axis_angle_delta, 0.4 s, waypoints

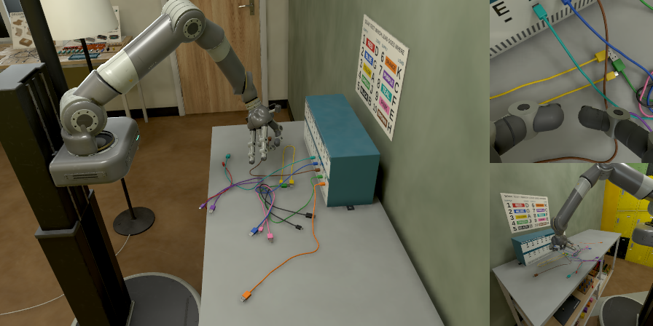R 636 264 104, 41 -31 -86, -57 -82 2, 13, tips 0 -20 158, 30 125 157, 0 17 160, -30 125 157. Base. Camera 510 -1015 893, 0 83 -55, 100 -4 -5

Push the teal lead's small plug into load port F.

position: 5.3 -1.9 1.7; rotation: -0.35 -0.67 0.65 25.3; gripper: 1.4; index: 0.0 0.0 0.0; middle: 0.0 0.0 0.0; ring: 0.0 0.0 0.0
base: 0.0 0.0 0.0
